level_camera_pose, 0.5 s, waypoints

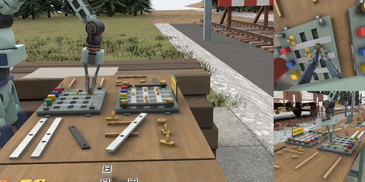R -226 385 1673, -14 99 8, 99 14 2, 11. Base. Camera 439, -1 24 97, 100 2 0
R444596668486599508599514502011 B500500500

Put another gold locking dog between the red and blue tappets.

R442598669500600499600500501000
